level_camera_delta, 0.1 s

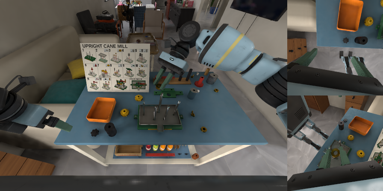R 66 289 322, -49 75 -44, -68 -1 74, 27. L -311 326 158, 2 99 16, 98 1 -18, 110. Base. Head 0 48. Camera 510, 0 74 67, 100 0 0

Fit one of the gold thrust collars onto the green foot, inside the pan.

R518506493500495500473 L501499500 B500500500
